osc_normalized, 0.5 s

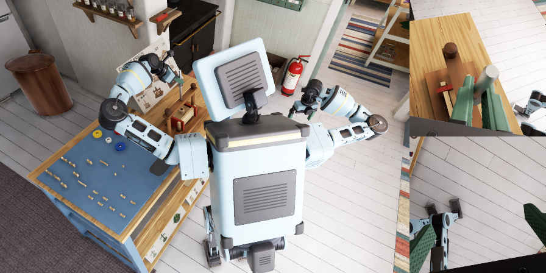R 326 -380 939, 1 -1 -100, 1 -100 1, 110. L 531 224 1102, 22 -67 -71, -95 -31 1, 11. Base. Camera -501 345 1892, 63 -16 -76, -20 -98 4

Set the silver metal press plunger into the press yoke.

[0.000, 0.000, 0.000, 0.000, 0.000, 0.000, -1.00, -0.008, 0.003, -0.274, 0.000, 0.000, 0.000, 1.00, 0.000, 0.000, 0.000]
